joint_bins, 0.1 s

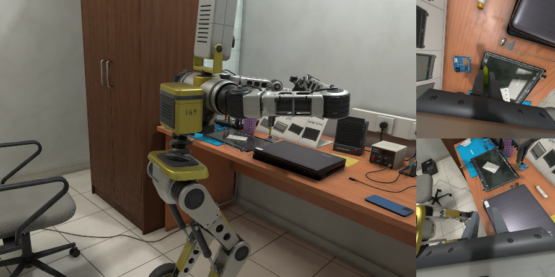R joints 99 54 -91 119 -60 54 -33, 379 -54 997, 0 71 -71, 100 0 0, 30. L joints 89 28 -94 55 -89 87 134, 584 239 858, -1 2 -100, -96 -29 0, 10. Torso joints 342. Base. Camera -632 -1185 1320, 48 83 -29, 87 -49 4

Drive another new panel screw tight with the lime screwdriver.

128 128 128 128 128 128 128 69 128 129 128 131 126 127 83 0 128 128 128 128
